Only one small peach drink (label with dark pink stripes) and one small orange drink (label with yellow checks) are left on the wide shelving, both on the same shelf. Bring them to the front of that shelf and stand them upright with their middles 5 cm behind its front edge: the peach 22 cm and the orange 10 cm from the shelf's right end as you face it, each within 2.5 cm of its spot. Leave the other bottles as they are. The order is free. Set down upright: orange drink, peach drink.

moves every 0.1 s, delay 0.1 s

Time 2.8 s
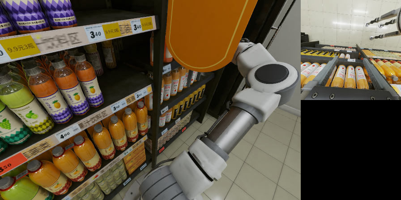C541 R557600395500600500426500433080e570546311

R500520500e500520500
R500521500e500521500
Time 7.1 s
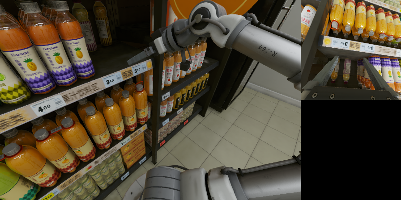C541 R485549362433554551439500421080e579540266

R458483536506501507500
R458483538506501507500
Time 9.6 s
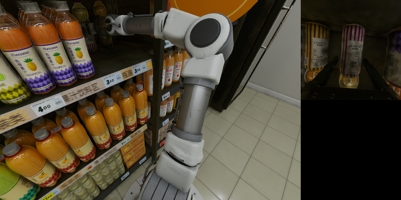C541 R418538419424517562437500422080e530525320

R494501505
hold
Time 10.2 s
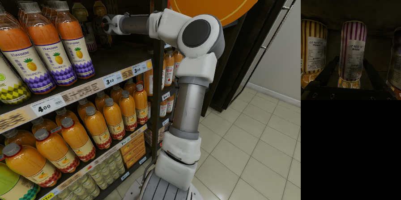C541 R416538421424517562437500423069e526525322

R500500500500500500460
R500500500500500500490
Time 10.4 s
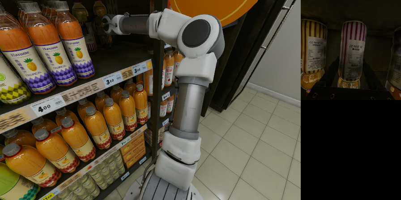C541 R416538421424517562437500423061e526525322

R500500500500500500490
R500498500500500500490
R500494500
R500491500
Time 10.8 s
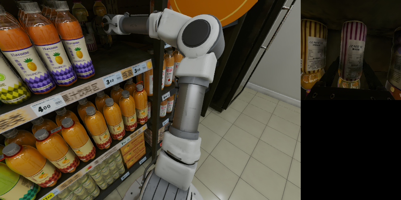C541 R416538421424518562437500423061e526525322

R500489499
R500491500
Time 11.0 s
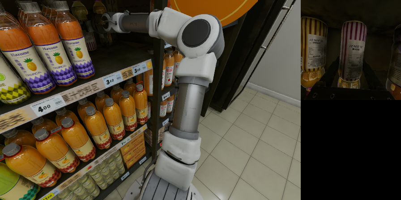C541 R416537421424518562437500423061e526525322

R501493500500500501500
hold
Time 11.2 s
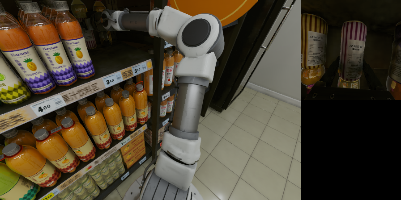C541 R416535421424518562437500423061e526525322

hold
hold
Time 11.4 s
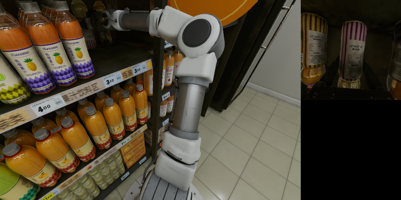C541 R416535421424517562437500423061e526525322

R506499491
R513499482
R521498472
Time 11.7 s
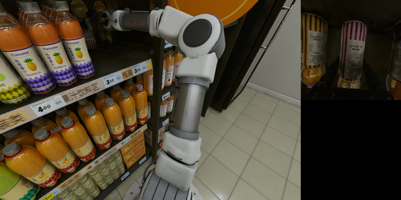C541 R417535419424517562437500423061e527525321

R525499466
R528499461500499500500
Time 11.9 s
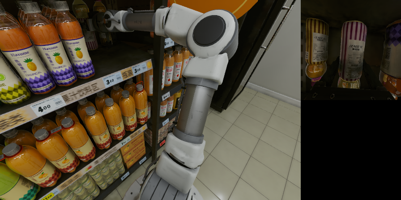C541 R421535414424517562437500423061e532522315

R528499459
R529500459
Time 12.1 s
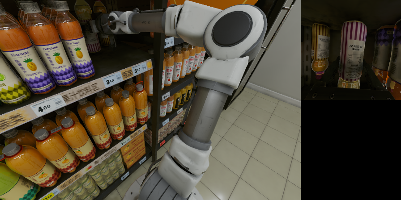C541 R427535406424517562437500423061e538520308

R528499458500499500500
R528499459
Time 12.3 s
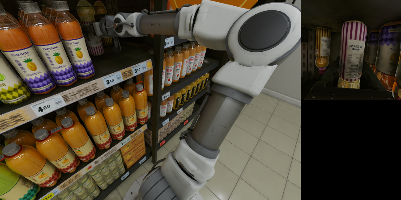C541 R433535397424517562437500422061e544519300

R528499459500499500500
R527499461
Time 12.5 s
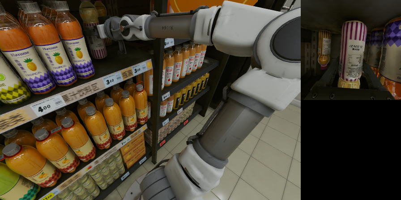C541 R439535389423517562437500422061e551520292

R525499464500499500500
R519503473
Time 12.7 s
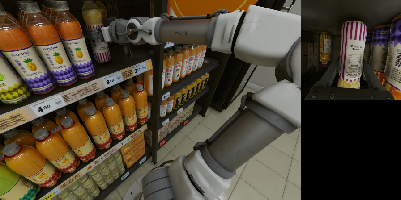C541 R444535380423517562438500422061e557521284

R513506482
R507508490
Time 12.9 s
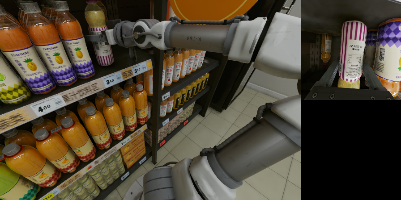C541 R449535374423517561438500422061e561523278

R503507496
R501504500
